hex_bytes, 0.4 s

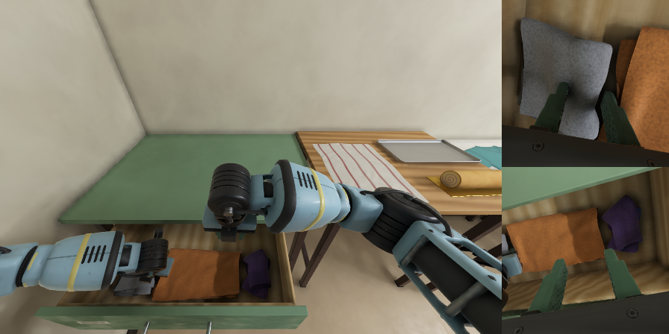R -53 413 238, -9 98 17, 100 9 0, 44. L -343 637 234, -42 89 16, 90 43 -1, 40. Base. Head 0 38. Camera 1322, 0 62 79, 100 0 0

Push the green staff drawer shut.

7B87F98017E48007FBA6B80D7F97A6800800800A39800800800800800
